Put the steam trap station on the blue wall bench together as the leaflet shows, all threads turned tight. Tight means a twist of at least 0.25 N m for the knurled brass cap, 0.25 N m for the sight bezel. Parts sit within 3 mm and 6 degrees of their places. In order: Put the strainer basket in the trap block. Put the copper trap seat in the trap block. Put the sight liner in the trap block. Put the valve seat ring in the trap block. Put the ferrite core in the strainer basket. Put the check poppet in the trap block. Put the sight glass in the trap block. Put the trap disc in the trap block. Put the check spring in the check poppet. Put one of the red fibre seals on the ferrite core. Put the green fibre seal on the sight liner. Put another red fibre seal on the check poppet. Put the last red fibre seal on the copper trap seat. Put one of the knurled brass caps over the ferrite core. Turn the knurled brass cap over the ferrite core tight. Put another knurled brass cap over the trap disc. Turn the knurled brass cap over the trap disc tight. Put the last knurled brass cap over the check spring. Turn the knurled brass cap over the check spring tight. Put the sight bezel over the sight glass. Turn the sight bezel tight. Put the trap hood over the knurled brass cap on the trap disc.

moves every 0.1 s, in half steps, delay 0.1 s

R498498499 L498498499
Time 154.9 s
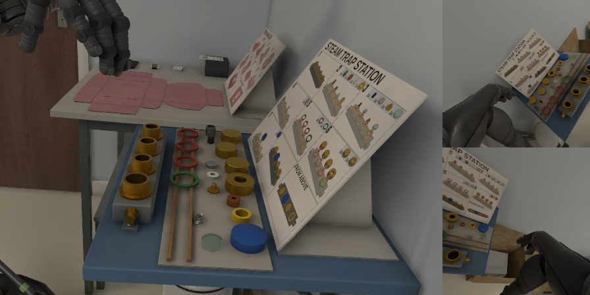C524 R464526363500600500594500467096t515488623i521606624m504606625r487607622l472604602e386526341 L473510486500600500406500533096t515512623i521394624m504394625r487393622l472396602e431503559

B501497503
B504489510
B508477521
B513465531
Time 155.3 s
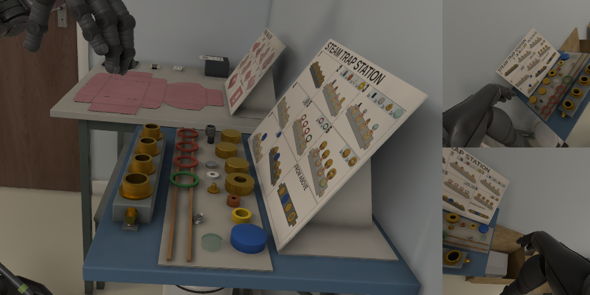C524 R466526364500600499595500470096t515488623i521606624m504606625r487607622l472604602e389526337 L472511486500600499405500531096t515512623i521394624m504394625r487393622l472396602e429503556

B517455540
B521448547
B523443553
B525438558
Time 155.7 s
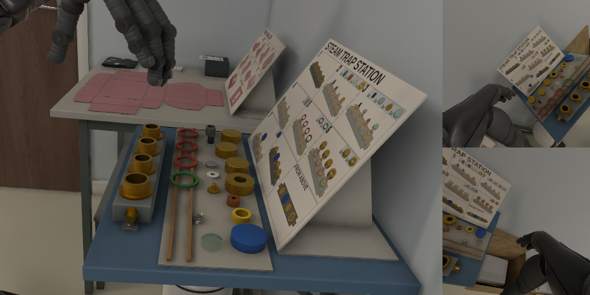C524 R479526356500600500598500482096t515488623i521606624m504606625r487607622l472604602e406526321 L469510478500600500402500518096t515512623i521394624m504394625r487393622l472396602e417503543

B525437559
B525437558
B524441555
L497498501 B522444551
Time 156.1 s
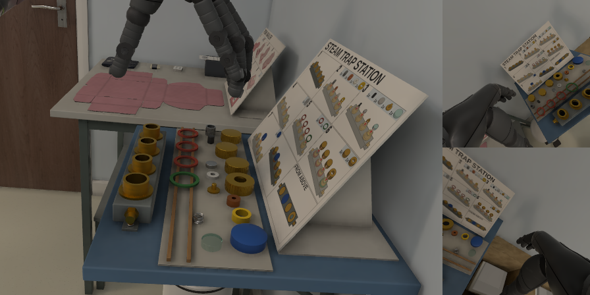C524 R497526351500600500600500499096t515488623i521606624m504606625r487607622l472604602e431526305 L466510470500600500400500501096t515512623i521394624m504394625r487393622l472396602e404503526

B518452543
R496496507 B515460536
B511472527
B507483517
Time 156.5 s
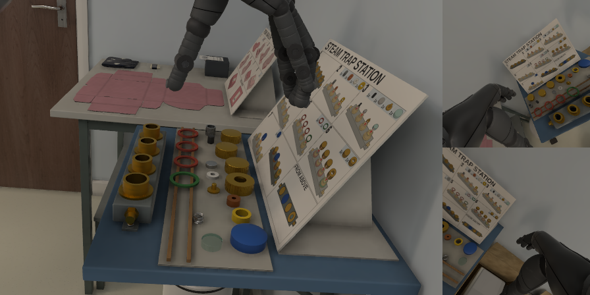C524 R510527349500600500600500510096t515488623i521606624m504606625r487607622l472604602e448525297 L466510464500600500400500491096t515512623i521394624m504394625r487393622l472396602e397504514

hold
hold
hold
hold
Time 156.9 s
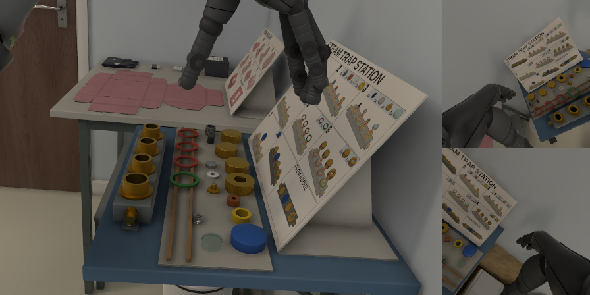C524 R510526351500600500599500511096t515488623i521606624m504606625r487607622l472604602e450525296 L465510465500600500401500489096t515512623i521394624m504394625r487393622l472396602e397503513

hold
hold
hold
hold
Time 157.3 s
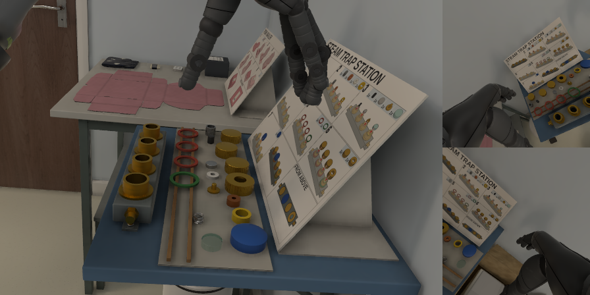C524 R511527350500600500599500511096t515488623i521606624m504606625r487607622l472604602e450526296 L466510464500600500401500490096t515512623i521394624m504394625r487393622l472396602e397503512

hold
Lm500503500
Li498500500m500520498r500513502l500503502
Li496500500m500547483r500546492l502524507
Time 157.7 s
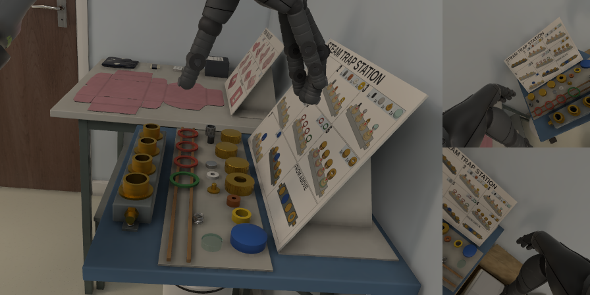C524 R510526350500600500599500511096t515488623i521606624m504606625r487607622l472604602e450526296 L466510464500600500401500490096t515512623i521394624m504401625r488397622l472396603e397503512

Li495500500m502554459r502560468l506556494
Lm502537455r503547450l507559464
R498498499 Li498500500m502513470r502518456l504535454
Lr501503477l501506469
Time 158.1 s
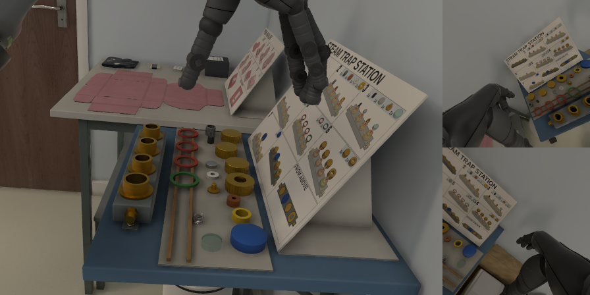C524 R510526350500600500599500511096t515488623i521606624m504606625r487607622l472604602e450526296 L466510464500600500401500489071t515512623i516396624m506456578r490460574l479462573e397503512

Lm500500496l500499487
Lt500499500i500501500r500500498l501499495
R487498481e489494482 L510518503t500494502i500507502
R472498455e472492455 L526548511t500489501i500511501
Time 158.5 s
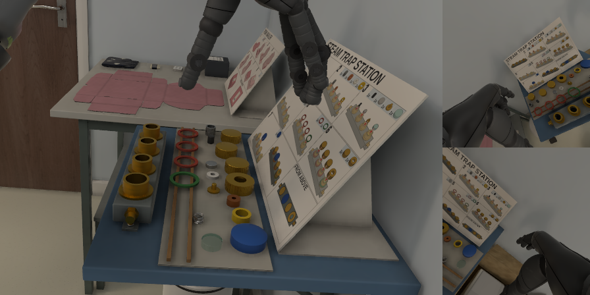C524 R510527349500600500599500511096t515488623i521606624m504606625r487607622l472604602e449525295 L466511465500600500401500490068t515510624i515397625m506456574r490460566l479461560e397504513

R456498427e455502431 L541572517t500485501i500515501
R445498409 L546584519500498500500i500512500
R438498398 L550586520t500490500i500512500
R437498396 L550588520t500489500i500511500
